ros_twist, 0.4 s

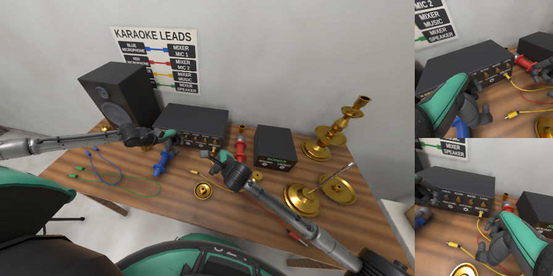R 399 75 90, 6 46 -89, 99 -15 -1, 17, tips 17 25 107, 17 69 108, 6 43 74, -10 40 66, -22 40 59. L 431 228 110, -3 -45 -89, -100 7 0, 17, tips 17 -25 106, 17 -69 108, 6 -43 74, -10 -40 66, -21 -39 59. Base. Head 14 45. Camera 102 20 593, 65 17 -74, 24 -97 -1

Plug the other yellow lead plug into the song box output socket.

right_twist: {linear: {x: -0.032, y: 0.087, z: -0.073}, angular: {x: -0.03, y: 0.00, z: 0.15}}
right_gripper: {position: 0.017}
right_thumb: {thumb_x: 0.000, thumb_y: 0.000, thumb_z: 0.000}
right_index: {index_x: 0.000, index_y: 0.000, index_z: 0.000}
right_middle: {middle_x: 0.000, middle_y: 0.000, middle_z: 0.000}
right_ring: {ring_x: 0.000, ring_y: 0.000, ring_z: 0.000}
right_little: {little_x: 0.000, little_y: 0.000, little_z: 0.000}
left_twist: {linear: {x: 0.000, y: 0.000, z: 0.000}, angular: {x: 0.00, y: 0.00, z: 0.00}}
left_gripper: {position: 0.016}
left_thumb: {thumb_x: 0.000, thumb_y: 0.000, thumb_z: 0.000}
left_index: {index_x: 0.000, index_y: 0.000, index_z: 0.000}
left_middle: {middle_x: 0.000, middle_y: 0.000, middle_z: 0.000}
left_ring: {ring_x: 0.000, ring_y: 0.000, ring_z: 0.000}
left_little: {little_x: 0.000, little_y: 0.000, little_z: 0.000}
cmd_vel: {linear: {x: 0.000, y: 0.000}, angular: {z: 0.000}}
head: {pan: 0.00, tilt: 0.00}
